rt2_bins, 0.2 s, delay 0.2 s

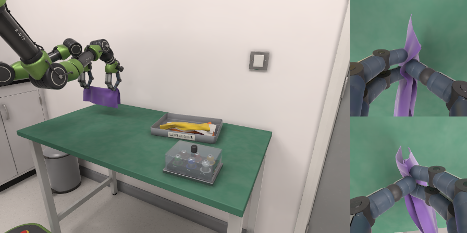R 677 -99 179, 0 0 -100, -100 2 0, 0, tips 0 0 141, 12 10 144, -12 7 145. L 637 81 177, 0 0 -100, 98 21 0, 0, tips 0 5 141, 12 -10 145, -12 -9 145. Base. Camera -206 -1038 469, 80 49 -35, 52 -85 0

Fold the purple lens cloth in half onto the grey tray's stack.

0 128 128 128 128 128 128 255 128 128 128 128 128 128 128 128 128 128 128 128 128 128 128 254 128 128 128 128 128 128 128 128 128 138 94 128
